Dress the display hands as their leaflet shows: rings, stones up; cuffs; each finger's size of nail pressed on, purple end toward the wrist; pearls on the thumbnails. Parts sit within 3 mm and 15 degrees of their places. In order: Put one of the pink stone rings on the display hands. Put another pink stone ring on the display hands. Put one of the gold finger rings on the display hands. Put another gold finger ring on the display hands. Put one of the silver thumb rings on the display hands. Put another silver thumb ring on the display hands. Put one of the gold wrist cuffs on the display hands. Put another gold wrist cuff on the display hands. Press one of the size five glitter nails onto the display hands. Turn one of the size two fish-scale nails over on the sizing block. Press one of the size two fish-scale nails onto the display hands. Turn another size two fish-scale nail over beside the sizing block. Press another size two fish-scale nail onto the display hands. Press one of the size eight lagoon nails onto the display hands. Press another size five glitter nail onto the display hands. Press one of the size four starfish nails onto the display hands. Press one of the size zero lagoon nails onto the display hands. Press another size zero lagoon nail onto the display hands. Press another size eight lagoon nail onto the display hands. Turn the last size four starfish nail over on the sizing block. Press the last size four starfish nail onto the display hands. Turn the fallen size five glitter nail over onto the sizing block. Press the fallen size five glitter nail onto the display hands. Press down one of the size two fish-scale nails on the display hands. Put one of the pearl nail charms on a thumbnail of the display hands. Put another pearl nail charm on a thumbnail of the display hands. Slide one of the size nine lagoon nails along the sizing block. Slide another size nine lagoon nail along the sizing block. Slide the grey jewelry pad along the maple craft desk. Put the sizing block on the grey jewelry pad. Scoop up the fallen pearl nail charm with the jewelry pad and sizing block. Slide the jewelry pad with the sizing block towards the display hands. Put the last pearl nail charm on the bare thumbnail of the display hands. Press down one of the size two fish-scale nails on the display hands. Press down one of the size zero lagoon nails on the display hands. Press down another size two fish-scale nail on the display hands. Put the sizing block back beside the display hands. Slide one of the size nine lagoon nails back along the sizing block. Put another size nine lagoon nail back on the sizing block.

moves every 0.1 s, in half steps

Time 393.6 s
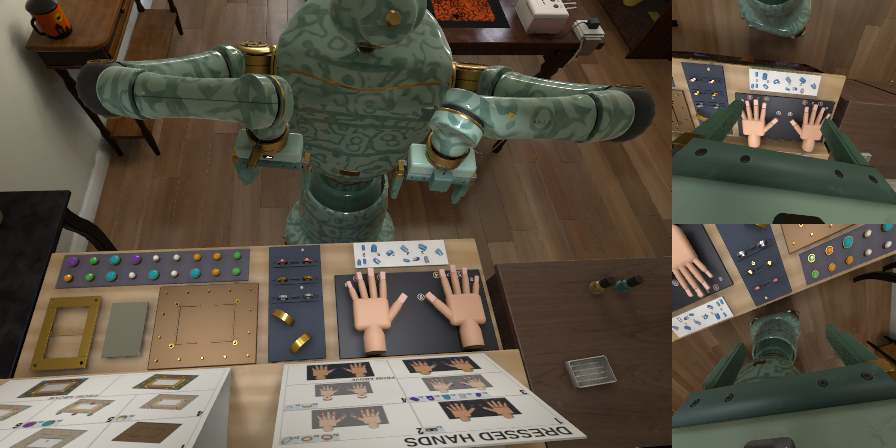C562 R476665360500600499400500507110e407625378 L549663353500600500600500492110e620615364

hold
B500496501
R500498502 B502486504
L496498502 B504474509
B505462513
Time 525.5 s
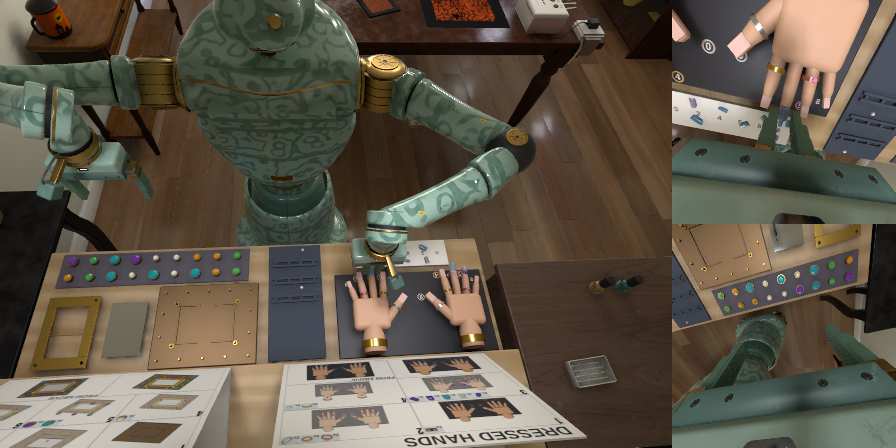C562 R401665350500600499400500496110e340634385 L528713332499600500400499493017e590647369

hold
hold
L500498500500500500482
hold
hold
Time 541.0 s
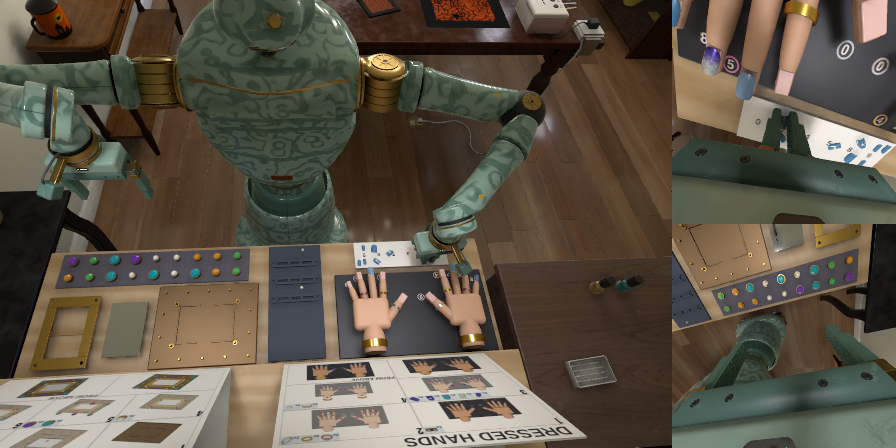C562 R401665350500600499400500496110e340634385 L566726344499600500402499482010e607653402

L500500500500500500509
hold
hold
hold
hold
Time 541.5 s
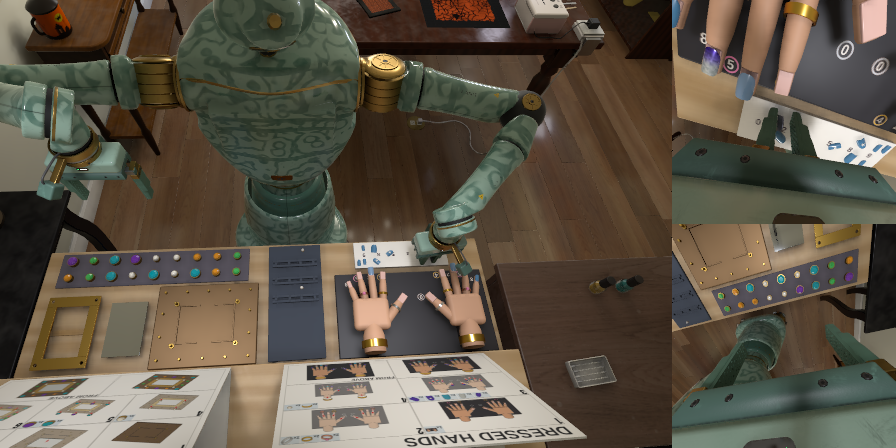C562 R401665350500600499400500496110e340634385 L566726344499600500402499482019e607653402

hold
hold
hold
L500500502500500500497
hold
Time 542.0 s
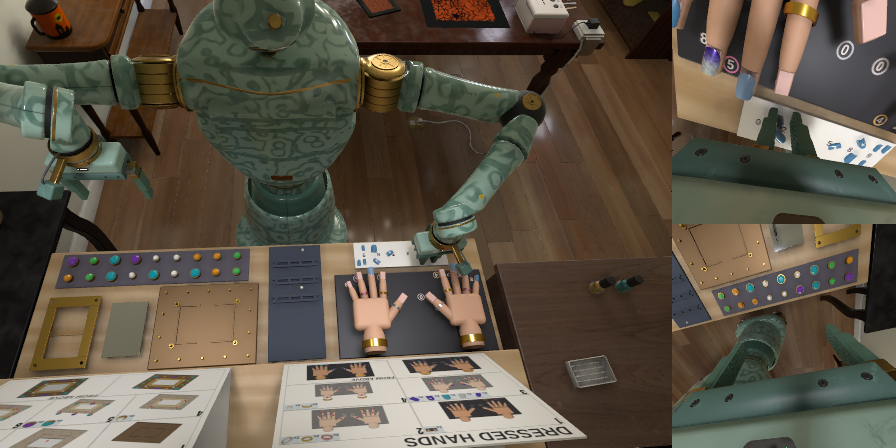C562 R401665350500600499400500496110e340634385 L566726344499600500402499482016e607653402

L500500500500500500497
hold
L500500500500500500497
hold
L500500502500500500497
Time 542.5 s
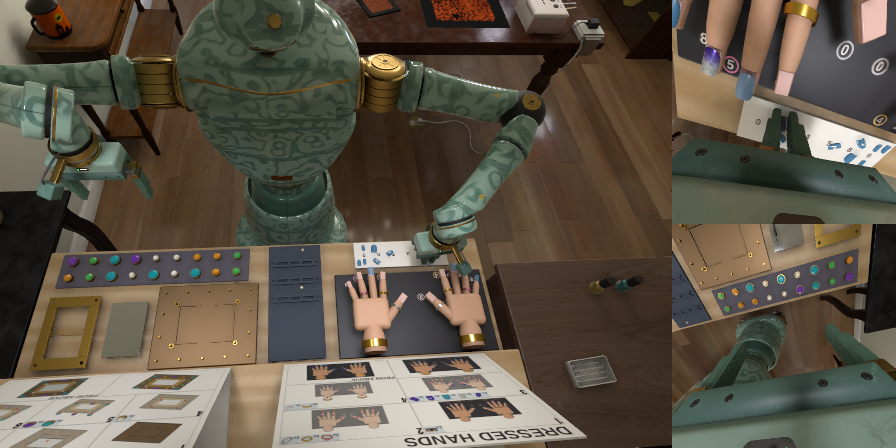C562 R401665350500600499400500496110e340634385 L566726344499600500402499482010e607653402

hold
hold
hold
hold
hold
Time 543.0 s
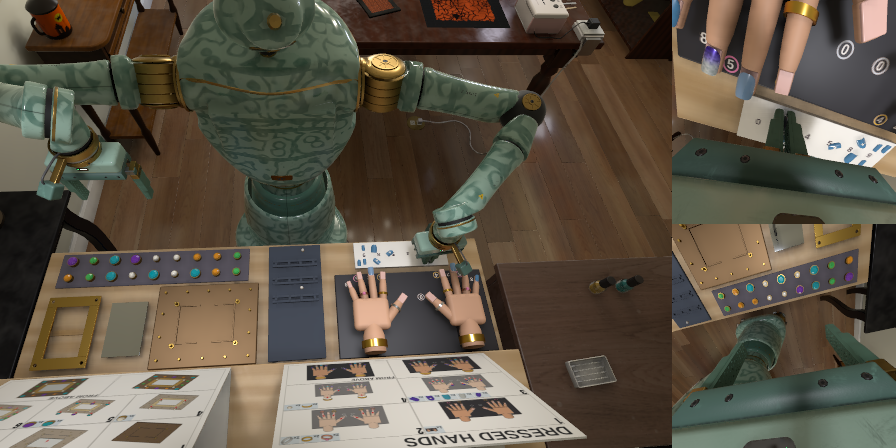C562 R401665350500600499400500496110e340634385 L566726344499600500402499482004e607653402

L500500500500500500505
hold
hold
hold
hold
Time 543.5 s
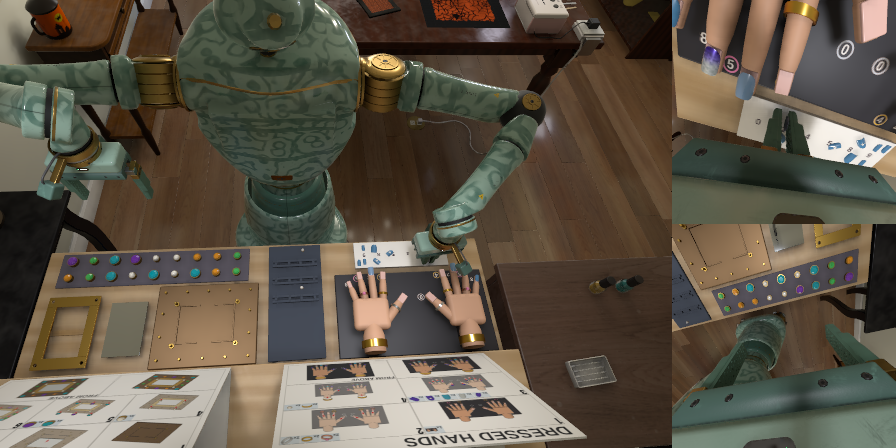C562 R401665350500600499400500496110e340634385 L566726344499600500402499482007e607653402

hold
hold
hold
hold
hold
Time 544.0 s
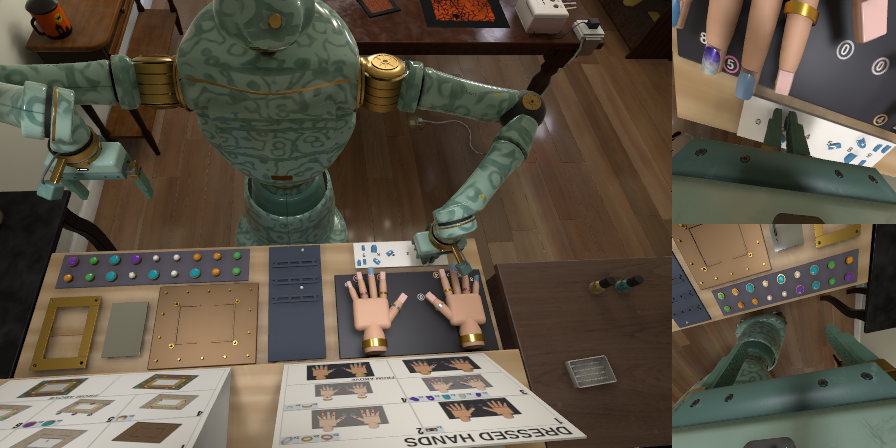C562 R401665350500600499400500496110e340634385 L566726344499600500402499482007e607653402

hold
hold
hold
hold
hold
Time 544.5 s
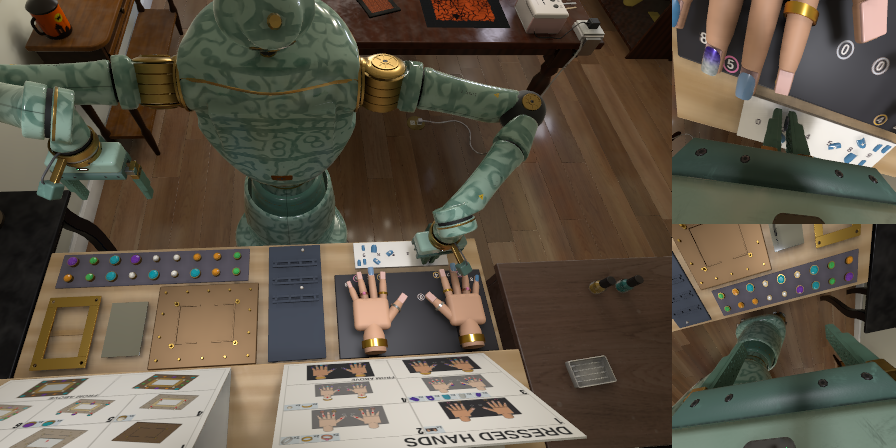C562 R401665350500600499400500496110e340634385 L566726344499600500402499482007e607653402

hold
hold
hold
hold
hold
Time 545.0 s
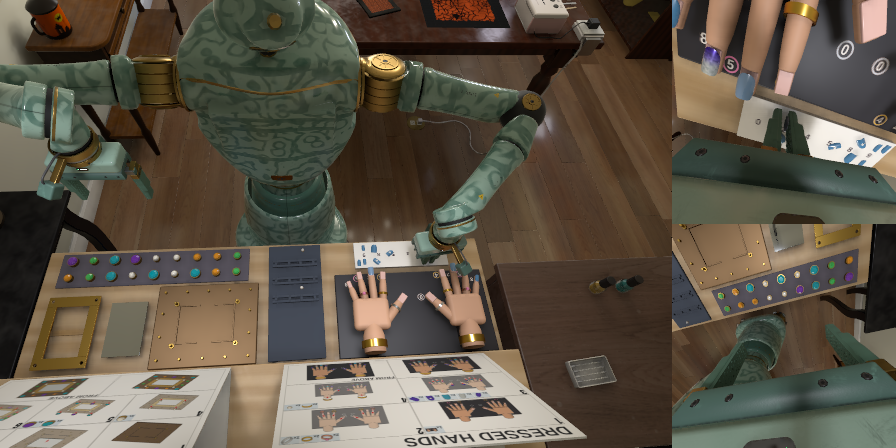C562 R401665350500600499400500496110e340634385 L566726344499600500402499482007e607653402

hold
hold
hold
hold
hold
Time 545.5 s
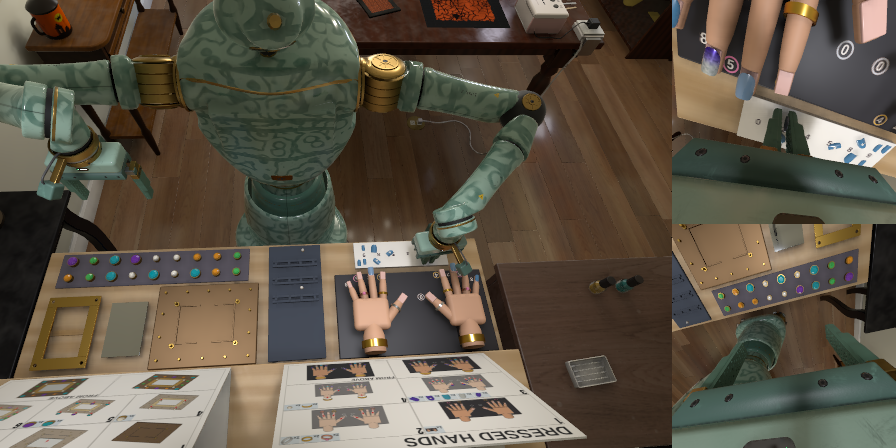C562 R401665350500600499400500496110e340634385 L566726344499600500402499482007e607653402

hold
hold
hold
hold
hold
